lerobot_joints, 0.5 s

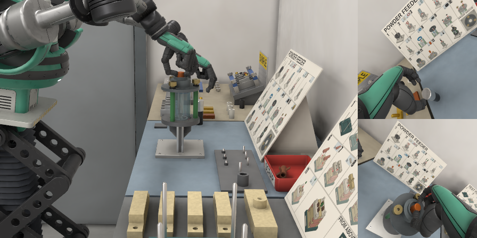R joints 118 27 -100 117 67 -81 94, 459 15 219, 1 2 -100, 100 0 1, 6, tips 18 32 106, 19 61 109, 6 45 63, -10 42 56, -22 42 51. L joints 113 76 -113 115 62 -53 48, 524 307 130, 1 1 -100, -100 2 -1, 43, tips 15 -17 124, 24 -76 125, 6 -76 125, -10 -40 67, -22 -39 59. Torso joints 227. Base. Camera 455 -1383 475, 0 97 -26, 100 0 1
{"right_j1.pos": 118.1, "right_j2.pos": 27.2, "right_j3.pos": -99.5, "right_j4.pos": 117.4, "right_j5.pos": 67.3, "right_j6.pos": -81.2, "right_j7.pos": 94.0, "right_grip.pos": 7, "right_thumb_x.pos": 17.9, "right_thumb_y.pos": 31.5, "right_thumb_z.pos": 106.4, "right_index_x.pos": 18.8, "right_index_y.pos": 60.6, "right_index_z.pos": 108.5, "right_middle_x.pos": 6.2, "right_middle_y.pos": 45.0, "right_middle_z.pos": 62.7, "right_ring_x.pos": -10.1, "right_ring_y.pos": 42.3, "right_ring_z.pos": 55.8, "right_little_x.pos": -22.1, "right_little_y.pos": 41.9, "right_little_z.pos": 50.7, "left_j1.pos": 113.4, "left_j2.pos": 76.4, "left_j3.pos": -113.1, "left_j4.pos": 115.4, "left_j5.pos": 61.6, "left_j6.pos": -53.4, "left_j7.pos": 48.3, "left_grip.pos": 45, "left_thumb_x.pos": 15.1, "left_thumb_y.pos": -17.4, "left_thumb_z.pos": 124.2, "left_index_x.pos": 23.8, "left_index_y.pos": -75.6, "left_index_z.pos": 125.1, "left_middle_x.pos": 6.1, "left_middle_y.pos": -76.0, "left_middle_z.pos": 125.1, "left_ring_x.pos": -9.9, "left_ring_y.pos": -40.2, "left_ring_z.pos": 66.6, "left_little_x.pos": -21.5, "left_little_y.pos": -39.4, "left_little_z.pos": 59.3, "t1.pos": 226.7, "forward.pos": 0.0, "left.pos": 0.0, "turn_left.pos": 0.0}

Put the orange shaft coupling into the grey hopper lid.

{"right_j1.pos": 118.0, "right_j2.pos": 27.2, "right_j3.pos": -99.6, "right_j4.pos": 117.4, "right_j5.pos": 67.3, "right_j6.pos": -81.2, "right_j7.pos": 93.9, "right_grip.pos": 10, "right_thumb_x.pos": 17.9, "right_thumb_y.pos": 29.4, "right_thumb_z.pos": 106.7, "right_index_x.pos": 18.9, "right_index_y.pos": 62.8, "right_index_z.pos": 108.5, "right_middle_x.pos": 6.2, "right_middle_y.pos": 45.0, "right_middle_z.pos": 62.6, "right_ring_x.pos": -10.6, "right_ring_y.pos": 41.9, "right_ring_z.pos": 56.4, "right_little_x.pos": -21.7, "right_little_y.pos": 41.9, "right_little_z.pos": 50.6, "left_j1.pos": 106.7, "left_j2.pos": 74.8, "left_j3.pos": -115.0, "left_j4.pos": 113.8, "left_j5.pos": 53.9, "left_j6.pos": -47.6, "left_j7.pos": 53.9, "left_grip.pos": 45, "left_thumb_x.pos": 15.3, "left_thumb_y.pos": -17.2, "left_thumb_z.pos": 124.2, "left_index_x.pos": 23.8, "left_index_y.pos": -75.4, "left_index_z.pos": 125.1, "left_middle_x.pos": 6.1, "left_middle_y.pos": -76.2, "left_middle_z.pos": 125.0, "left_ring_x.pos": -9.9, "left_ring_y.pos": -40.2, "left_ring_z.pos": 66.7, "left_little_x.pos": -21.5, "left_little_y.pos": -38.8, "left_little_z.pos": 59.1, "t1.pos": 226.5, "forward.pos": -0.1, "left.pos": 0.1, "turn_left.pos": 0.0}
